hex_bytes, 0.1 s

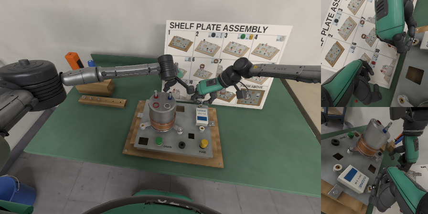R 182 480 401, 0 100 4, -99 -1 15, 4, tips 18 33 107, 18 59 108, 6 44 66, -10 41 59, -22 41 53. L 41 444 473, -27 94 21, -62 0 -79, 16, tips 17 -25 106, 17 -69 107, 6 -43 74, -10 -40 66, -22 -39 60. Base. Head 8 48. Camera 559, -1 78 62, 100 1 0

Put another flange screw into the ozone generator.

800800800800800800FFF800800800800800800800800800800800800800800800800800800800800800D57800800800800800800800800800800800800800800800800800800800800
